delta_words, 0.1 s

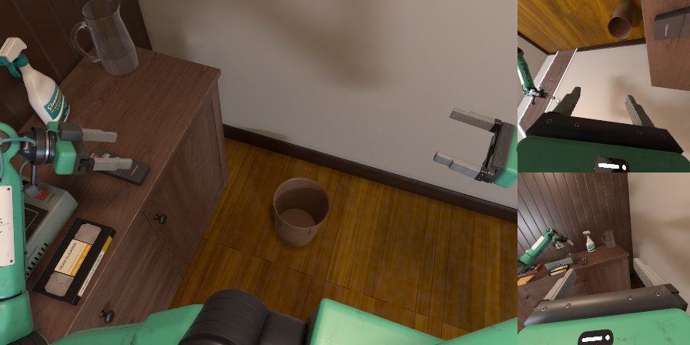R 365 541 414, -86 7 50, 50 4 86, 110. L -282 616 428, 74 58 35, -54 19 82, 86. Camera 1639, 1 85 52, 100 -1 0

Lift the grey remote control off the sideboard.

R right 0 tipaway 0 L left 19 up 2 away 15 tipnear 2 cw 7 tipleft 6
